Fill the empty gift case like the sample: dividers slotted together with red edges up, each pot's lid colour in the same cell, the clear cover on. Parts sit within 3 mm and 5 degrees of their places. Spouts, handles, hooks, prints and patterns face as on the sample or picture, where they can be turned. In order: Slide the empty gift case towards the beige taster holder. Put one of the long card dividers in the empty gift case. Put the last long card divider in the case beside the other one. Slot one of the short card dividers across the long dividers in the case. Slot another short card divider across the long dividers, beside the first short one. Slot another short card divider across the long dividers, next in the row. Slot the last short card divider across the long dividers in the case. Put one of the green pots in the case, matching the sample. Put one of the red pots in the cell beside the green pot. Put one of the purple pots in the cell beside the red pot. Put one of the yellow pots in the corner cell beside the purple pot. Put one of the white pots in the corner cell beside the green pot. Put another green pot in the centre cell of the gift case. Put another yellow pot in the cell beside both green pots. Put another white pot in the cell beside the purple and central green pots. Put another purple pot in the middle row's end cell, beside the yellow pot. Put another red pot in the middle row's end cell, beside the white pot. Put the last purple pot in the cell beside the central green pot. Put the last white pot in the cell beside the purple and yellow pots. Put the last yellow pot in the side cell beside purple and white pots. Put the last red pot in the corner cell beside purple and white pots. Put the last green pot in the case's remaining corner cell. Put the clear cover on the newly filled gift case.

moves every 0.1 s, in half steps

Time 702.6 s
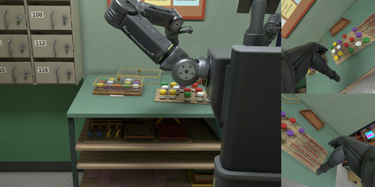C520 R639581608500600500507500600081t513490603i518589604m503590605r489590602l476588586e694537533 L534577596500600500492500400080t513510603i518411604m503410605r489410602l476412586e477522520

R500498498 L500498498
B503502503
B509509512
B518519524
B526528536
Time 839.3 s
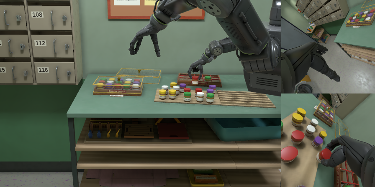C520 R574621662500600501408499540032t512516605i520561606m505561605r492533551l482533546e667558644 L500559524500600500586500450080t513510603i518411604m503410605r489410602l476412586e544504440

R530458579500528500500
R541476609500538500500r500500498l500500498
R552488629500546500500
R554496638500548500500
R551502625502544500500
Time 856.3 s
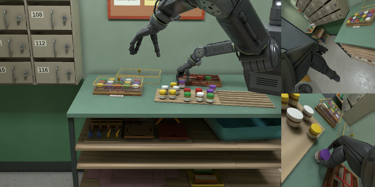C520 R558634680502600505401501514023t513514605i512562605m505536558r492535551l482534546e645570647 L500559524500600500586500450080t513510603i518411604m503410605r489410602l476412586e544504440

Rt500497500i500503500
Rt500495500i500506500m500500501r500500501l500500501
Ri500506500m500500503r500500502
Rr500499502l500499502
Rm500500503r500499502l500499502
Rm500500502r500500502l500499502
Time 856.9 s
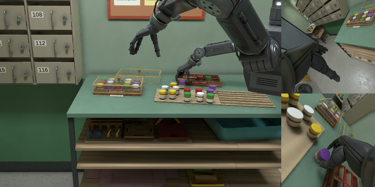C520 R558634680502600505401501514032t512509605i512569605m505536561r492534554l482533549e646570647 L500559524500600500586500450080t513510603i518411604m503410605r489410602l476412586e544504440

Rr500500502
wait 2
R500490498
R500480498t500501500
R500470498498500502500
R500464498
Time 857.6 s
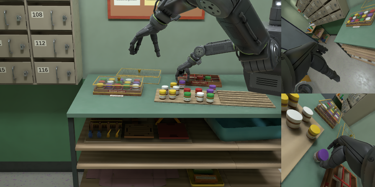C520 R558632680502600505401501514031t513509605i512569605m505536562r492534555l482533550e646569647 L500559524500600500586500450080t513510603i518411604m503410605r489410602l476412586e544504440

R500460498495500503500
R500462498493500503500
R502468498493500503500
R502476498494500501500
hold
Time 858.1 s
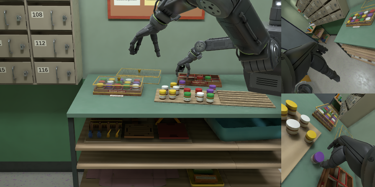C520 R558625680500600501401500514031t513509605i512569605m505536562r492534555l482533550e647567647 L500559524500600500586500450080t513510603i518411604m503410605r489410602l476412586e544504440

hold
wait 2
Rt500499500i500501500m500500501
Rt500495500i502506501m499501510
Rt500488500i504512500m499509527
Rt500483499i506517499m499533540
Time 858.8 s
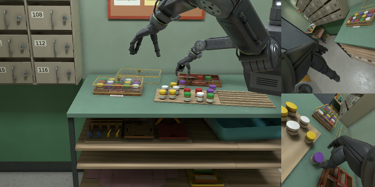C520 R558624680500600500401500514039t512505605i514575606m504537573r492534555l482533550e647567647 L500559524500600500586500450080t513510603i518411604m503410605r489410602l476412586e544504440

Rt500485498i505512499m501550533
Ri504508499m501539517
Rm501526502
Rm500511499
hold
